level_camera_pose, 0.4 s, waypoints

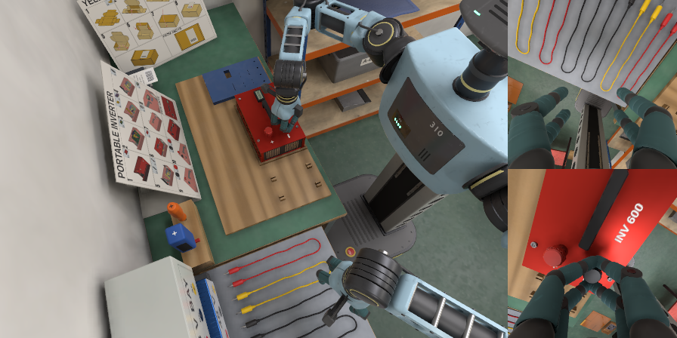R 49 792 535, 0 100 0, 66 0 75, 0, tips 20 1 127, 19 8 132, -19 0 128, -19 -6 132. L 151 713 50, 0 100 0, -72 0 69, 66, tips 18 41 131, 19 -41 131, -19 -41 131, -19 41 131. Base. Camera 896, -6 90 43, 100 6 0
R512698384500600500566500575000t500500500i500500500m500500500r500500500 L538678262500600500428500569066t500500500i500500500m500500500r500500500 B500500500

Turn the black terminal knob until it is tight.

R512698384500600500597500475000t499520486i500459466m500468472r500540466 Lt500501500
